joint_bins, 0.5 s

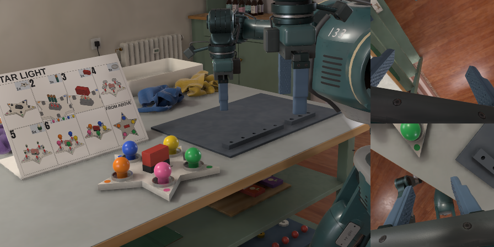R joints 88 43 -76 125 -84 102 84, 350 -140 189, 0 -1 -100, -3 -100 1, 56. L joints 10 114 23 127 -50 100 -137, 268 318 329, 0 0 -100, 0 100 0, 110. Torso joints 414. Base. Camera 437 1125 562, 1 -95 -32, -100 1 -5

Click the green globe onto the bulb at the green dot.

done
